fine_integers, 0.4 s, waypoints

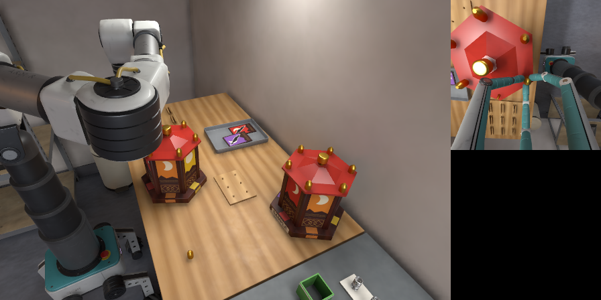R 343 -141 201, 0 0 -100, -87 50 0, 11, tips 0 -10 199, 13 7 199, -10 6 200. Camera 254 -837 674, 38 68 -63, 88 -48 1
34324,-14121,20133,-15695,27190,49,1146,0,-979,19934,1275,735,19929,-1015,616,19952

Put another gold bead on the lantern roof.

34302,-14158,20181,-15695,27194,45,1372,0,-1079,19934,1442,801,19918,-1156,713,19949
